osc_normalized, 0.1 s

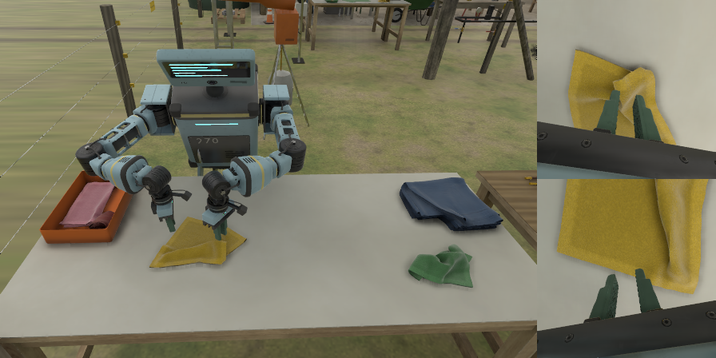R 502 -156 74, -1 8 -100, 98 19 1, 25. L 580 27 101, 0 0 -100, 82 -57 0, 20. Base. Camera 1417 136 931, -81 5 -58, 5 100 1

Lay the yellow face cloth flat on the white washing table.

[-0.065, 0.025, 0.002, 0.011, 0.005, -0.092, 0.61, 0.000, 0.000, 0.000, 0.000, 0.000, 0.000, 0.64, 0.000, 0.000, 0.000]
